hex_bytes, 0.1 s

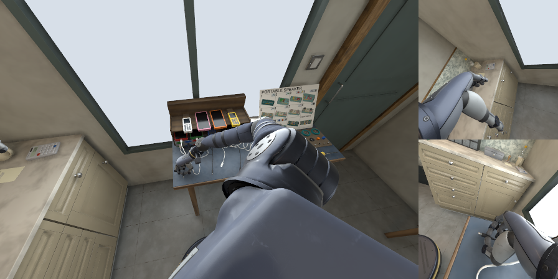R -145 747 373, -4 94 -34, -100 -4 2, 0, tips 18 36 105, 19 54 108, 7 45 63, -10 43 56, -22 42 51. L -479 237 214, 0 100 0, 79 0 -61, 96, tips 15 12 123, 21 -106 124, 4 -106 125, -13 -107 122, -28 -104 102. Base. Head -53 50. Camera 757, 0 76 65, 100 0 0

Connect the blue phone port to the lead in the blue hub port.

8158057BD7AE7F290EFFC800800800800800800800800800800800800800800800800800800800800800000800800800800800800800800800800800800800800800800800800800800
